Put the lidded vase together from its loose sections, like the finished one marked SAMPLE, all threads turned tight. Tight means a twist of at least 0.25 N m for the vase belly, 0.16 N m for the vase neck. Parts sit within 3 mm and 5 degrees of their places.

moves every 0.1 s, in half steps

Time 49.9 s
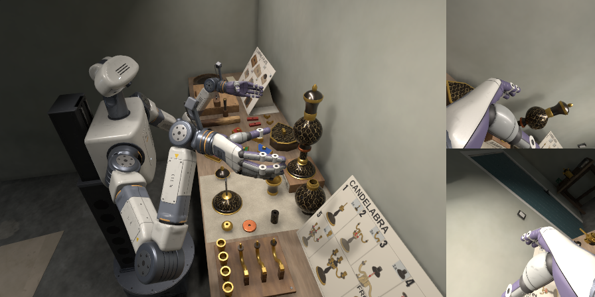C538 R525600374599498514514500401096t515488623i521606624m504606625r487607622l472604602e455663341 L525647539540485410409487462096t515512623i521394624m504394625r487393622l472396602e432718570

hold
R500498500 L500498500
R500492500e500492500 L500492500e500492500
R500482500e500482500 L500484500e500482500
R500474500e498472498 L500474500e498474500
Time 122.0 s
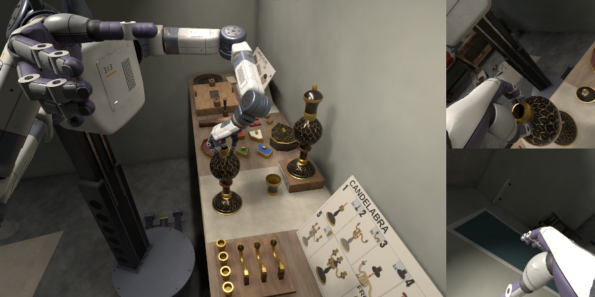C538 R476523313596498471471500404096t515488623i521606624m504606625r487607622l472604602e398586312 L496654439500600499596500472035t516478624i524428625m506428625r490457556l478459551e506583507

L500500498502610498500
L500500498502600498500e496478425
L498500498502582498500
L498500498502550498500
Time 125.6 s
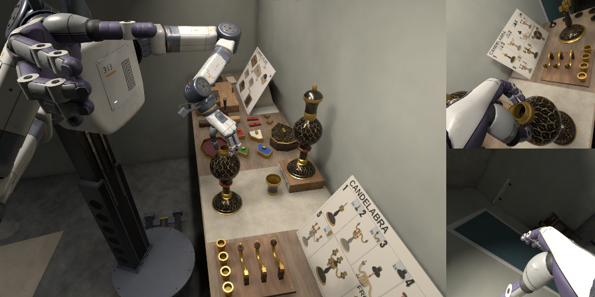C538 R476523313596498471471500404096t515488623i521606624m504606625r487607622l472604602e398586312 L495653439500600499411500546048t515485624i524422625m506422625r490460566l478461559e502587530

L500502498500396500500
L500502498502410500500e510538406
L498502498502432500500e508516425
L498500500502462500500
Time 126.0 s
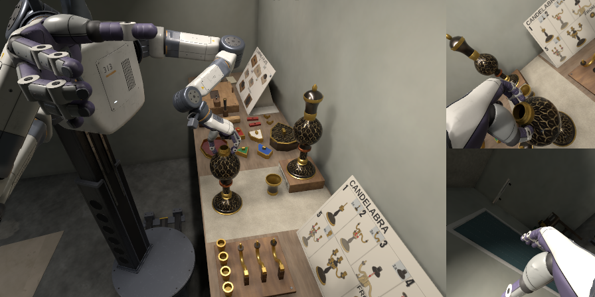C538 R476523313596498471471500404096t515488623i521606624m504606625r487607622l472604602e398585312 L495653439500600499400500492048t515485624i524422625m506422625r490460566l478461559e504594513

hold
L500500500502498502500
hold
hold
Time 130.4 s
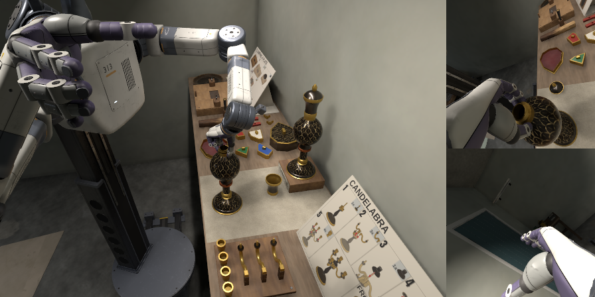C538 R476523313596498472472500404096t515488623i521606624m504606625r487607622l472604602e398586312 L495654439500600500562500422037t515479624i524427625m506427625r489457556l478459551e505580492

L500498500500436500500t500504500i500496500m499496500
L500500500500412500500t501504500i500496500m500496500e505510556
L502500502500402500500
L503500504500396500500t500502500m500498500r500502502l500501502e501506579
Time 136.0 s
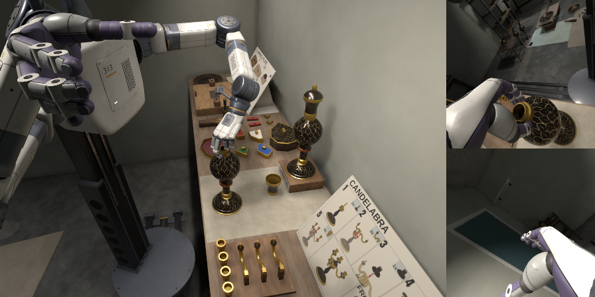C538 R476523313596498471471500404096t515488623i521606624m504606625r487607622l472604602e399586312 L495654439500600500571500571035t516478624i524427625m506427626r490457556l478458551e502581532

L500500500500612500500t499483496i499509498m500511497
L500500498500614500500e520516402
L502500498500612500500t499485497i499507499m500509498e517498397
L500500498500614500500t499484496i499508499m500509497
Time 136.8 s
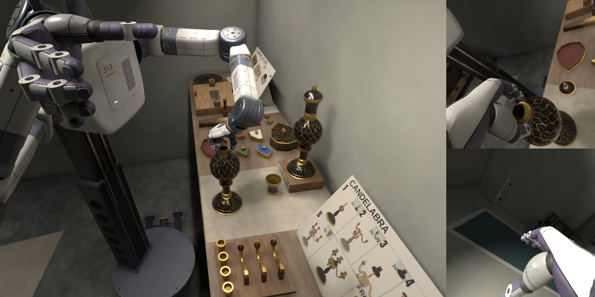C538 R476523313596498471471500404096t515488623i521606624m504606625r487607622l472604602e398586312 L496654439499600500575500434035t516478624i524428625m506428625r490457556l478458551e506582497

L500500500502570498500
L498500500500536498500
hold
hold
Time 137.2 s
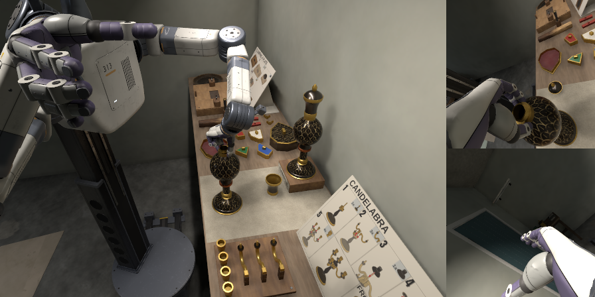C538 R476523313596498472472500404096t515488623i521606624m504606625r487607622l472604602e397585312 L496654439499600500558500419035t516478624i524429625m507428625r490457556l478458551e505581492

L500500500502496500500t500486497i499506499m500507498
L500500498502488500500t500495499i500502499m500502499
L500500500500464498500t500501500i500499500m500499500
L500500500500436498500t500503500i500497500m500497500e504506540
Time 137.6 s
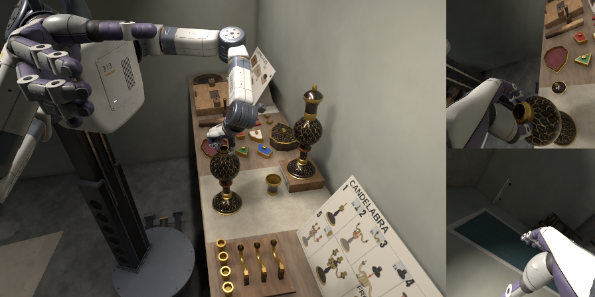C538 R476523313596498472472500404096t515488623i521606624m504606625r487607622l472604602e397585312 L495654439500600500570500429038t515480624i524427625m507426626r490457556l478458551e505581493

L500500502500412500500t501505500i500495500m500496500
L500500502500398500500t500506500i499494500m500495500r500502504l500502504e504510571
L500500502500392500500t500504500i499496500m500497500l500501503
L500498502498390500500i500499500r500502507l501502506e498498592
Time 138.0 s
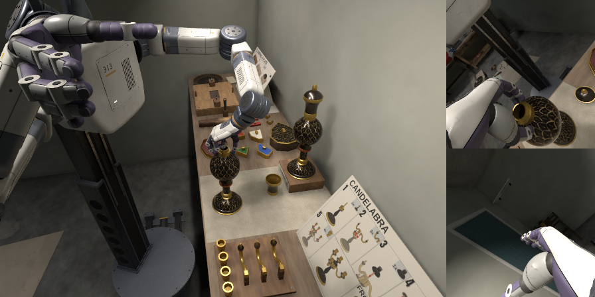C538 R476523313596498472472500404096t515488623i521606624m504606625r487607622l472604602e398585312 L495654439500600501599500490049t515485624i524421625m507421626r490459559l478460554e506583506

L500500502498390500500r500500504l501500503
L500500502498392500500r500500504l500500503
L498500502500392500500t500499500l500500502e482490593
L498500502500392500500r500500502
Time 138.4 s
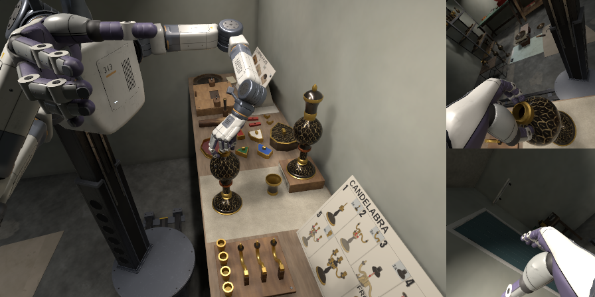C538 R476523313596498472472500404096t515488623i521606624m504606625r487607622l472604602e398586312 L495654439500600501585500552049t515485624i524422625m507421626r490459564l478460558e504582525

L500500500500394498500e478464578
L498500500498396498500r500501501l501500501e482442552
L498498500498412500500r500501501
L498498500498432500500l500501501
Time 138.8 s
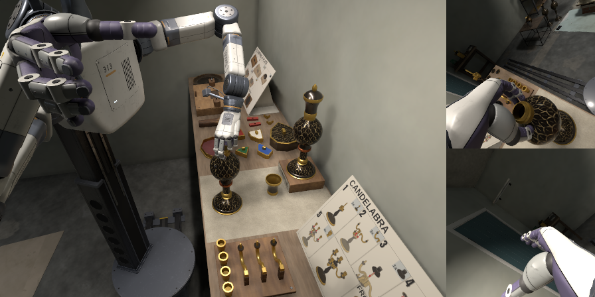C538 R476523313596498472472500404096t515488623i521606624m504606625r487607622l472604602e398585312 L495654440500600500527500596048t515485624i524422625m507421626r490460566l479460559e500572536

L498500500500444500500e496462499
L498500498500446500500e495498515
L498500498500440502500e492548530
L500500500500432500500
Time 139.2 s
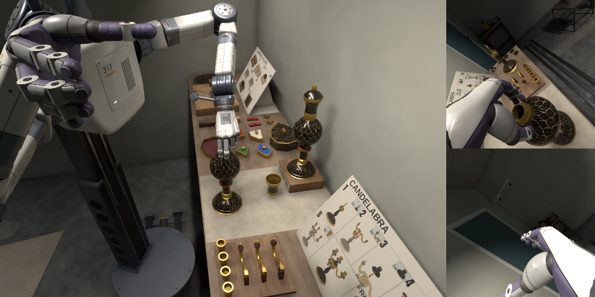C538 R476523313596498472472500404096t515488623i521606624m504606625r487607622l472604602e398586312 L495654439500600501494499600048t515485624i524422625m507421626r490460566l478461560e499572538

L502500502500426500500
L502498500500412498500
L502500498500400498500e509566472
L501500496500392498500
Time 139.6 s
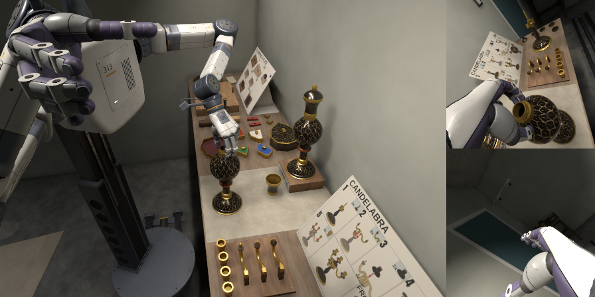C538 R476523313596498472472500404096t515488623i521606624m504606625r487607622l472604602e398586312 L495654440500600500434499575048t515485624i524422625m507421626r490460566l478461560e499585539

L501500496500392498500e524550416
L499500496500402500500
L500500498500416500500
L500502500502446500500
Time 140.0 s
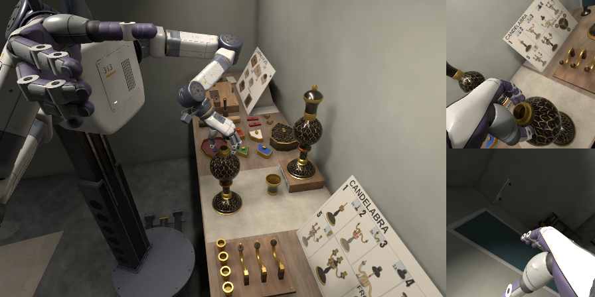C538 R476523313596498471471500404096t515488623i521606624m504606625r487607622l472604602e398586312 L495654439500600499402500521048t515485624i524422625m507421626r490460566l478461560e502595523

hold
hold
hold
L500500500
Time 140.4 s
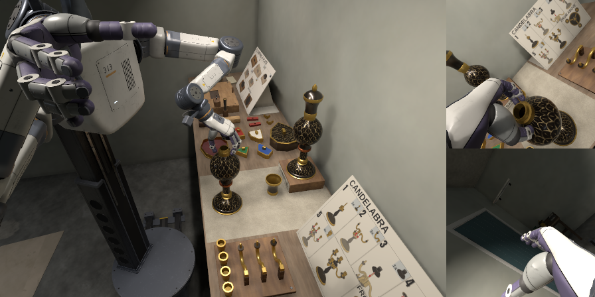C538 R476523313596498472472500404096t515488623i521606624m504606625r487607622l472604602e398586312 L495654439500600500401500516048t515485624i524422625m507421626r490460566l478461560e503597520

Lt500495500i499505500m500506500
L500500498500502500500
L500500500500506500500t500495500i500505500m500506500
L500500500500508500500t500496500i500504500m500501499
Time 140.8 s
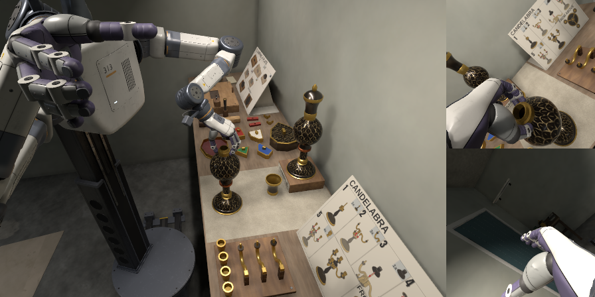C538 R476523313596498472472500404096t515488623i521606624m504606625r487607622l472604602e398586312 L495654439500600500402500519039t516480624i524426625m507426626r490460566l478461560e503596520

L498500502500514500500t499496500i500504500
L498500500500524500500t500495499i500502500m500504499e498484523
L498500502500540500500t500489497i499505499m499508498r500500497l501499498
L500502500500560500500t500488497
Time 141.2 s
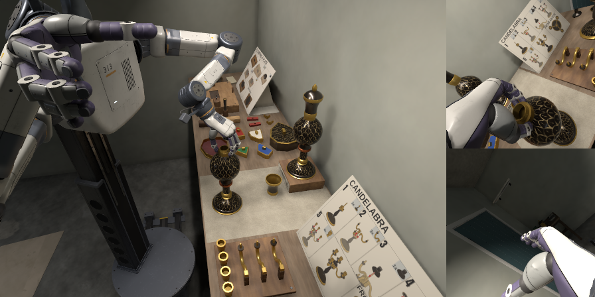C538 R476523313596498472472500404096t515488623i521606624m504606625r487607622l472604602e398585312 L495654439500600500408500538036t516478624i524427625m506427625r490460564l479461558e502594525

L500502502500580500500i499507498m500509498r500500497l501499497e484462576
L500500502500596500500t499486497i500508498r500500497
L500500502500602502500t499484497m500509498l500500498e482440567
L498502502500600502500t499482496i499509498m500510497r500500497l500500498
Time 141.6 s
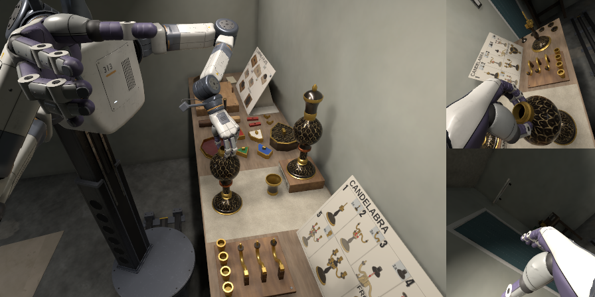C538 R476523313596498472472500404096t515488623i521606624m504606625r487607622l472604602e398586312 L495654439500600501449499586035t516478624i524428625m506427625r491460561l479460556e499585538

Re502502500 L498502502498592502500m500511497l500500498e497426515
L498500502498578502500r500500497l500499498e504416489
L500500502498562500500i499509499l500499498
L500500502500554500500
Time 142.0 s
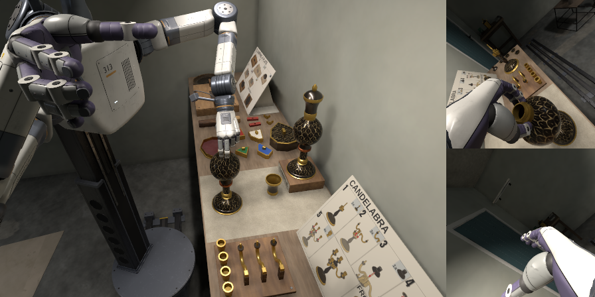C538 R476523313596498472472500404096t515488623i521606624m504606625r487607622l472604602e398586312 L495654439500600500493500600035t515478624i524428625m506427625r491460558l479459553e499570538

L502500502500552500500t501483496r499499499l500499498e505492483
L502502500500556500500e502548502
L502502502500564500500e498588513
L500500502500572500500t499482496r500499499e502590498
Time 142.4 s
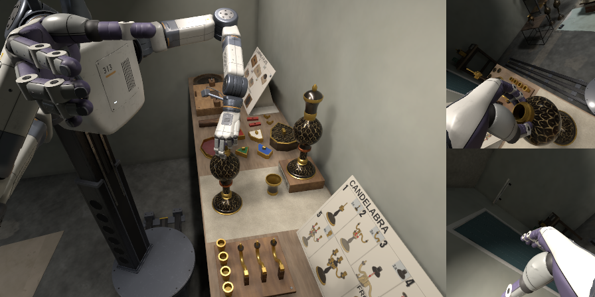C538 R476523313596498472472500404096t515488623i521606624m504606625r487607622l472604602e398586312 L495654439501600500536500593035t517478624i524428625m506428625r490459557l478458552e500576537

L500500502500576500500t499485497i499507498m500508498
L500502500500578500500t498483496i499508498m500509498r500499499
L500500500500560500500i499509498m500510497r500498499
L500500500500532500500
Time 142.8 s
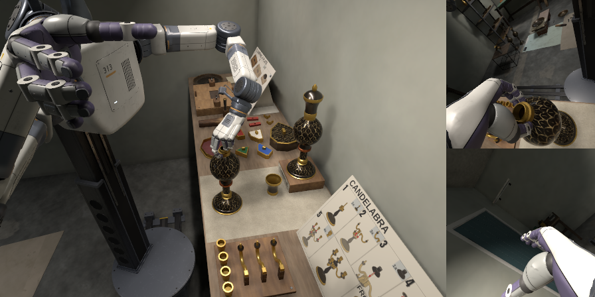C538 R476523313596498472472500404096t515488623i521606624m504606625r487607622l472604602e398586312 L495654439500600500573500569035t517478624i524428625m506428625r490457556l478458551e502585532

hold
hold
hold
L500502500500508500500t498479494i499511497m500512496
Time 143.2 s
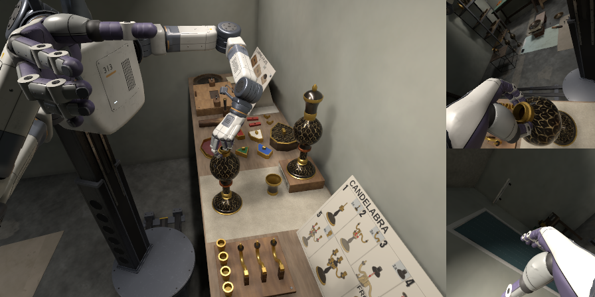C538 R476523313596498472472500404096t515488623i521606624m504606625r487607622l472604602e398586312 L495654439500600500574500567035t517478624i524428625m506428625r490457556l478458551e502586531

L500504502500516500500t499469490i498516496m500516495
L500504502500528500500t499468489m500517494
L500506500500536500500t500467488i498517495m499518494e508500470
L500506500500540500500
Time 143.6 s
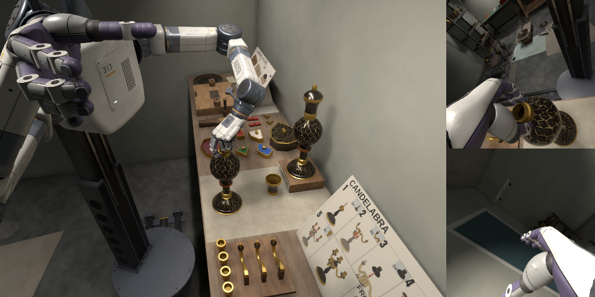C538 R476523313596498472472500404096t515488623i521606624m504606625r487607622l472604602e398586312 L495654439500600499585500552034t516477624i523429625m506428625r490457556l478458551e503587527

L500506500502542500500
L500506500502542500500
L500506500502542500500
L500506500500542500500
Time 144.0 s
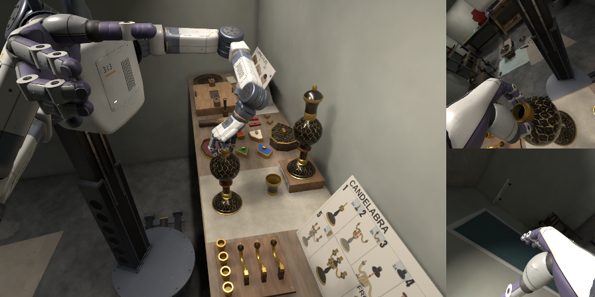C538 R476523313596498471471500404096t515488623i521606624m504606625r487607622l472604602e398586312 L495654439500600500596500527034t518477624i523429625m505429625r490457556l478458551e504587520

L502506500500542500500
L500506500500542500500t497467488m501517494e506498458
L500506502502544500500
L500506502502544500500
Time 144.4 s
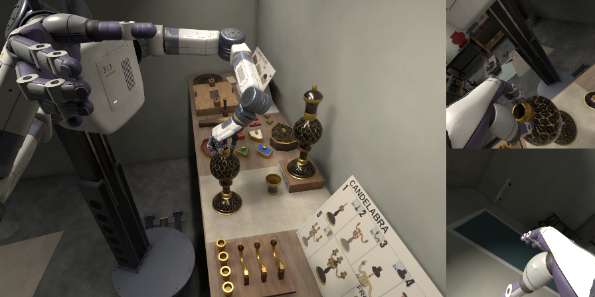C538 R476523313596498471471500404096t515488623i521606624m504606625r487607622l472604602e398586312 L495654439500600499600500503033t519477624i523429625m506429625r490457556l478458551e505587513

L500506502502542500500t494467488
L500506502500532500500
L500506502500522500500
L500500502500492500500
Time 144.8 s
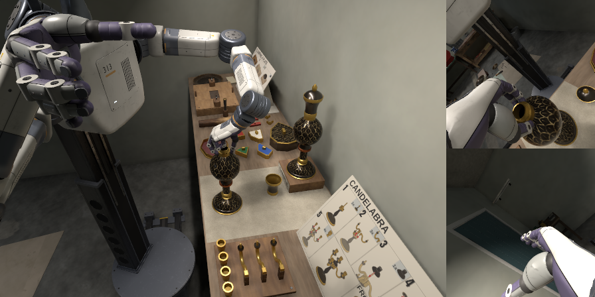C538 R476523313596498472472500404096t515488623i521606624m504606625r487607622l472604602e398586312 L495654439500600499598500482034t519477624i523428625m506429625r490457556l478458551e506587508

Lt492467488i499517496m501516495
hold
hold
hold
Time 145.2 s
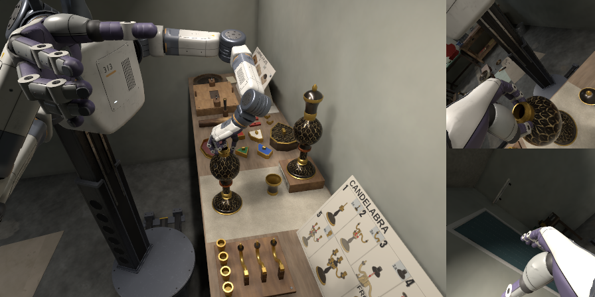C538 R476523313596498472472500404096t515488623i521606624m504606625r487607622l472604602e398586312 L495654439500600499599500489034t517477624i524429625m507429626r490457556l478458551e506587509

Lt496483495i499509498m500509497
Lt499500500i499500500m500501500
Lt500502500i500498500m500498500
Lt500503500i500496500m500496500
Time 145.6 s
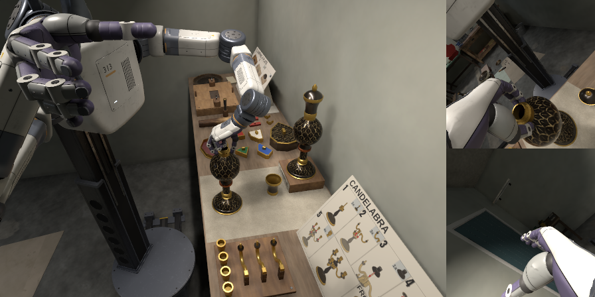C538 R476523313596498472472500404096t515488623i521606624m504606625r487607622l472604602e398586312 L495654439500600499599500488038t518480624i523427625m507427626r490457556l478458551e506587509

Lt499510500i501489500m500490500r500501502l500501501
L502500498500500500500t498523499i500478500m500478499r500504503l500502504
Lt498524499i500479500m500477499r500501505l500501503
Lt498516500i500486500r500501503l501501505
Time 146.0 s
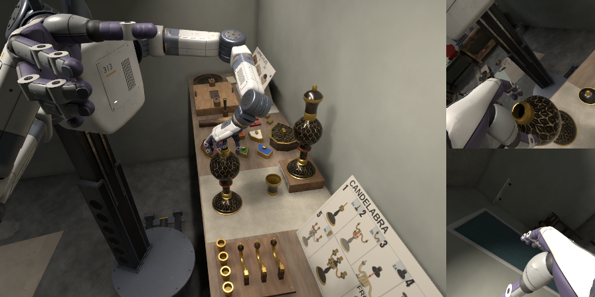C538 R476523313596498472472500404096t515488623i521606624m504606625r487607622l472604602e398586312 L496654439500600500599500488084t516503624i524404626m507404625r490459560l478460554e506587509

Lt499506500m500494500r500499505
Ll501501504
Ll500500502
Lr500500502l500500502
L500486500
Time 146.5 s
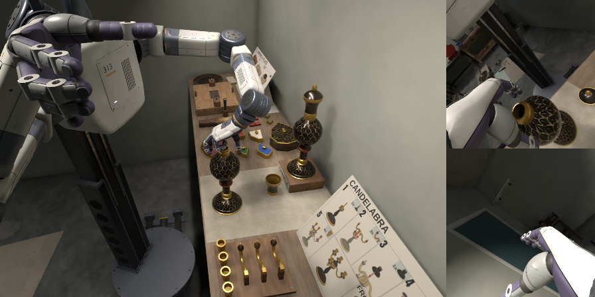C538 R476523313596498472472500404096t515488623i521606624m504606625r487607622l472604602e398586312 L496654439500600499599500488090t515506624i524401626m507401625r490459564l479461559e506587509

L500462500500498500500
L518442509500482500500r500501501e501466526
L549434523500456500500e498462551
L580448535500434500500e492470573
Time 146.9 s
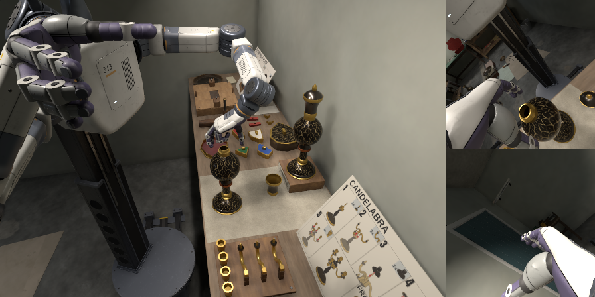C538 R476523313596498472472500404096t515488623i521606624m504606625r487607622l472604602e398585312 L499645441500600500600500501090t515506624i524401626m507401625r490460566l479461560e506582514

L598476542500420500500e487488578
L600510542500416500500e485504570
L594534535500414500500e482516565
L583552527500414500500e485522550
